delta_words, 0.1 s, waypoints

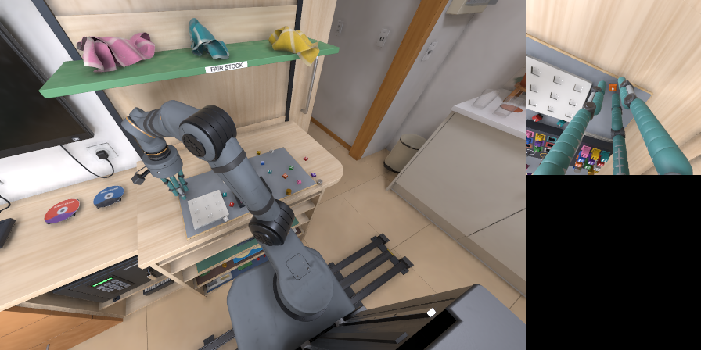R -317 553 409, 0 100 0, -100 0 -9, 29. Base. Head -24 48. Camera 581, 0 74 67, 100 0 0

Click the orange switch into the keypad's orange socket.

R close 19 B500500500 E501500
